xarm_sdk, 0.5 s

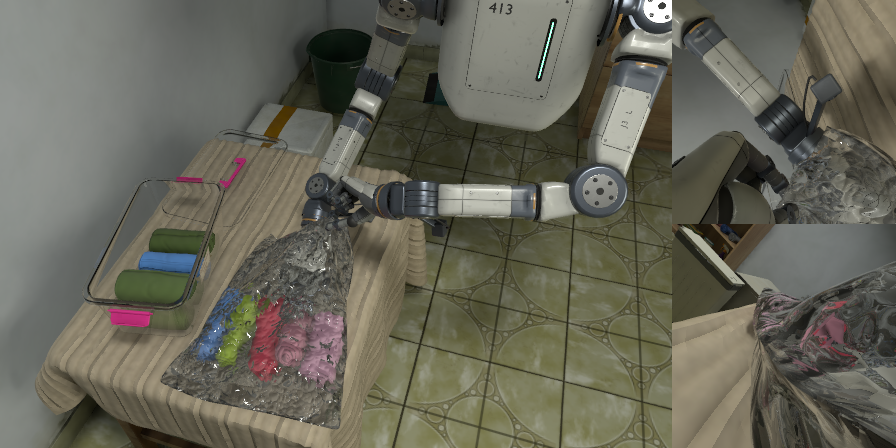R 321 -296 499, 39 -6 -92, 91 16 38, 29, tips 56 104 74, 27 143 97, 4 153 102, -17 145 98, -40 123 85. L 263 -262 669, 34 -69 -64, 90 44 0, 0, tips 15 -41 122, 18 -54 124, 6 -45 62, -10 -43 56, -22 -42 51. Camera 979 1 1458, -65 -23 -72, -31 95 -2
right.set_servo_cartesian([321.2, -296.4, 498.9, 157.5, 6.7, 97.0])
right.set_gripper_position(261)
right.move_thumb(55.6, 103.9, 74.4)
right.move_index(26.7, 143.3, 97.1)
right.move_middle(4.4, 153.5, 101.6)
right.move_ring(-17.3, 144.5, 97.8)
right.move_little(-40.2, 122.7, 85.0)
left.set_servo_cartesian([262.8, -262.1, 668.9, -179.9, 50.0, 116.2])
left.set_gripper_position(0)
left.move_thumb(14.8, -40.6, 122.5)
left.move_index(17.5, -54.2, 123.8)
left.move_middle(6.4, -45.1, 62.4)
left.move_ring(-10.2, -43.4, 55.7)
left.move_little(-21.9, -41.8, 50.8)

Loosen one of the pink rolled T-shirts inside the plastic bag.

right.set_servo_cartesian([314.7, -296.9, 504.5, 159.4, 6.0, 96.4])
right.set_gripper_position(108)
right.move_thumb(55.7, 104.4, 74.5)
right.move_index(24.9, 139.8, 100.5)
right.move_middle(6.5, 143.8, 111.3)
right.move_ring(-18.2, 142.9, 99.4)
right.move_little(-40.3, 122.6, 85.0)
left.set_servo_cartesian([262.7, -262.2, 668.6, -179.9, 50.0, 116.3])
left.move_thumb(16.8, -54.9, 116.8)
left.move_index(19.3, -40.3, 117.7)
left.move_middle(6.4, -44.4, 63.1)
left.move_ring(-10.3, -43.7, 55.5)
left.move_little(-21.5, -41.8, 50.8)
